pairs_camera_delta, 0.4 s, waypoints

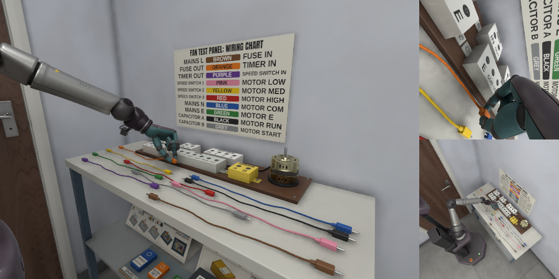R -134 67 759, 43 89 -16, 66 -19 73, 2, tips 15 34 124, 16 57 126, 6 44 68, -9 41 60, -21 40 54. Base. Camera 302, 0 -97 -25

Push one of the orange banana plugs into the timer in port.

position x=+20 y=-61 z=-5 rotation rx=+15.8 ry=-5.6 rz=+18.1 grip=-2 thumb thumb_x=+2 thumb_y=+15 thumb_z=-5 index index_x=+3 index_y=-15 index_z=-6 middle middle_x=+0 middle_y=+1 middle_z=-5 ring ring_x=-1 ring_y=+2 ring_z=-3 little little_x=+0 little_y=+1 little_z=-3 | base forward=+0 left=+0 turn_left=+0.0
